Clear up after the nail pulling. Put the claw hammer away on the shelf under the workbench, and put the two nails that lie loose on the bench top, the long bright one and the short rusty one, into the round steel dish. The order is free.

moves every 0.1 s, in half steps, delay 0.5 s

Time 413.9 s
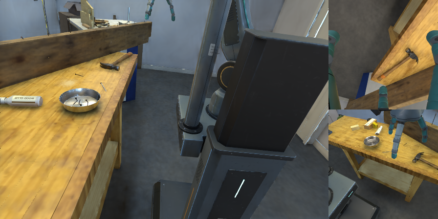C531 R493526510500600500400500501142t500418647i571541647m429541647e547467452

R503498499
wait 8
R500500500t500501500i499500500m501500500
R485510495502492501500t500512500i490494500m510494500
R465522491501484503500
R441538482503474503500t500511500i491495500m509495500
R420548480505466504500t500507499i491495499m509495499
R407556476507460504500t500506500i491495500m509495500
R399562473507456504500t500505500i491495500m509495500
R397564472507456504500t500506500i490494500m510494500
R396564472504456506500t500507500i490494500m510494500
R396564472504456506500t500508500i490494500m510494500
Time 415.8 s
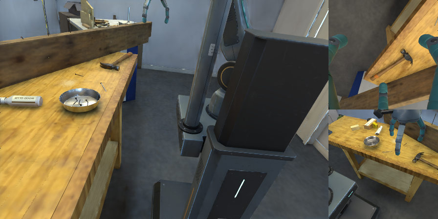C531 R486531508499600501400499491123t500431647i560535647m440535647e544468452

R397564472506456506500t500508500i490494499m510494499
R396564472506456506500t500508500i490494494m510494494
R396564472506454506500t500508500i490494491m510494491
R396564472506454506500t500508500i489494487m511494487
R396564472506456506500t500511495i490494491m510494491
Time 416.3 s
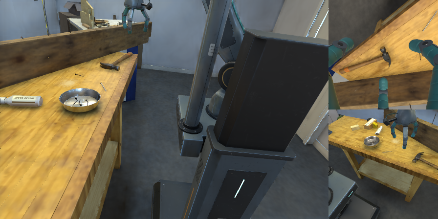C531 R464544503496600505408498460094t500441647i546526647m454526647e532474453

R397564472506456506500t500512491i490495494m510495494
R396566472507456504500t500512488i491495498m509495498
R397566474506454506500t500513490i495497499m505497499
R397564474506456506500i496497500m504497500
R404558477506458506500t500507497i496497500m504497500
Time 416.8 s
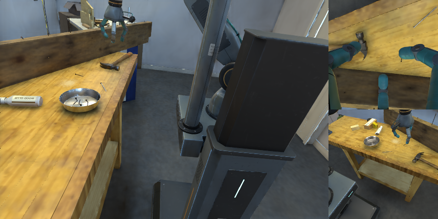C531 R441558497491599507427498432061t500453647i529517636m471517636e517485454

R415552478506462506500t500505499i496498500m504498500
R432542482505470504500t500505500
R451530488503480503500t500505500
R473516493501488503500t500503499i498499499m502499499
Rt500506497i492495495m508495495
